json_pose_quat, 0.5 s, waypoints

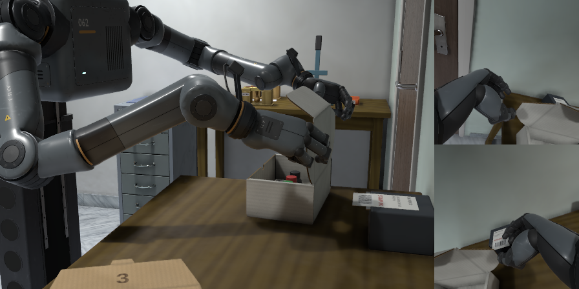R 663 -138 978, 22 79 -57, 96 -27 -1, 31, tips 16 23 123, 26 71 124, 6 71 124, -13 40 67. L 631 279 981, 34 -75 -57, -91 -41 0, 32, tips 17 -23 124, 26 -72 125, 6 -71 125, -13 -40 67. Base. Camera 870 -1020 1192, -39 89 -22, 92 40 -1
{"right": {"position": [0.663, -0.138, 0.978], "rotation": [0.282, -0.707, -0.535, -0.368], "gripper": 0.031, "thumb": [0.016, 0.023, 0.123], "index": [0.026, 0.071, 0.124], "middle": [0.006, 0.071, 0.124], "ring": [-0.013, 0.040, 0.067]}, "left": {"position": [0.631, 0.279, 0.981], "rotation": [0.252, 0.746, -0.479, 0.388], "gripper": 0.032, "thumb": [0.017, -0.023, 0.124], "index": [0.026, -0.072, 0.125], "middle": [0.006, -0.071, 0.125], "ring": [-0.013, -0.040, 0.067]}, "base": [0.000, 0.000, 0.000]}

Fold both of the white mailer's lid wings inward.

{"right": {"position": [0.655, -0.118, 0.975], "rotation": [0.277, -0.714, -0.525, -0.371], "gripper": 0.027, "thumb": [0.016, 0.025, 0.123], "index": [0.026, 0.070, 0.124], "middle": [0.006, 0.070, 0.124]}, "left": {"position": [0.636, 0.251, 0.978], "rotation": [0.257, 0.740, -0.488, 0.385], "gripper": 0.028, "thumb": [0.017, -0.026, 0.124], "index": [0.026, -0.071, 0.125], "middle": [0.006, -0.069, 0.125], "ring": [-0.013, -0.040, 0.066]}}
